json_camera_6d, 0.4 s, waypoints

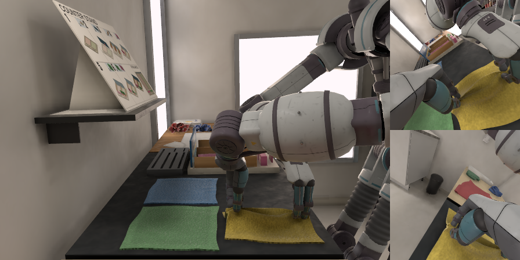R 291 224 859, 3 99 17, -7 17 -98, 2, tips 22 48 151, 29 70 154, 6 69 153. L 116 203 862, 3 98 19, -8 19 -98, 0, tips 22 -46 154, 30 -64 155, 6 -62 154. Base. Camera 434, -4 -98 -18
{"right": {"position": [0.291, 0.224, 0.859], "rotation": [0.997, -0.022, -0.076, -0.071, 0.171, -0.983], "gripper": 0.002, "thumb": [0.022, 0.048, 0.151], "index": [0.029, 0.070, 0.154], "middle": [0.006, 0.069, 0.153]}, "left": {"position": [0.116, 0.203, 0.862], "rotation": [0.997, -0.016, -0.080, -0.076, 0.188, -0.979], "gripper": 0.000, "thumb": [0.022, -0.046, 0.154], "index": [0.030, -0.064, 0.155], "middle": [0.006, -0.062, 0.154]}, "base": [0.000, 0.000, 0.000]}

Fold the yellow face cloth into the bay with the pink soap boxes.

{"right": {"position": [0.293, 0.206, 0.855], "rotation": [0.997, -0.024, -0.076, -0.071, 0.172, -0.983], "gripper": 0.000, "thumb": [0.023, 0.059, 0.148], "index": [0.029, 0.061, 0.150], "middle": [0.006, 0.066, 0.152]}, "left": {"position": [0.115, 0.199, 0.861], "rotation": [0.997, -0.016, -0.080, -0.076, 0.188, -0.979], "gripper": 0.000, "thumb": [0.024, -0.065, 0.147], "index": [0.029, -0.051, 0.150], "middle": [0.007, -0.058, 0.152]}, "base": [0.000, 0.000, 0.000]}
